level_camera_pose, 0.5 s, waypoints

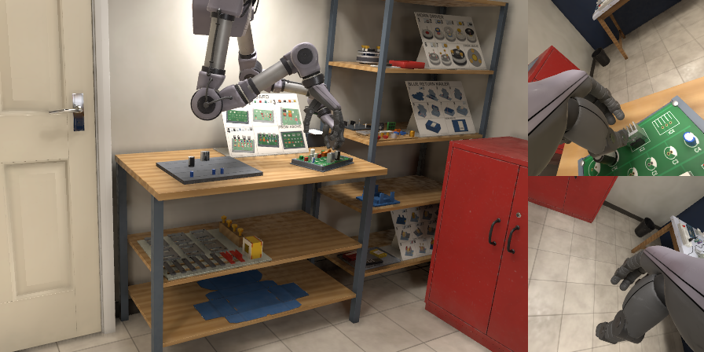R 178 281 1499, -21 98 -5, 98 21 -1, 60, tips 15 9 125, 24 84 126, 5 84 125, -14 85 122, -36 84 110. L 318 471 2192, 2 100 -3, -75 4 66, 16, tips 15 -33 123, 22 -62 125, 5 -64 125, -11 -40 65, -27 -37 59. Base. Camera 564, 2 27 96, 100 -6 0
R545570625479598495598521499060t500500500i500500500m500500500r500500500l500500500 L580618798502600497425504566016t500500500i500500500m500500500r500500500l500500500 B500500500

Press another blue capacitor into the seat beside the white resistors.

Rm500499500r500501500 L579607798502600496425504566020t500503501i500498500m500500501r500500501l500500501
